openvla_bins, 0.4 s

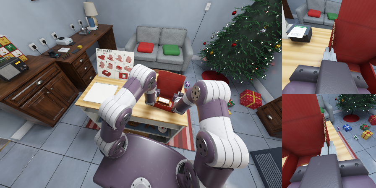R 316 -1 767, 36 -41 84, 92 30 -24, 6. L 122 -59 812, 27 -44 85, 96 23 -18, 2. Base. Head 21 52. Camera 1544, 0 -62 -78

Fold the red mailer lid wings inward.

121 155 134 162 140 119 0 122 154 135 164 137 123 1 128 128 128 128 128
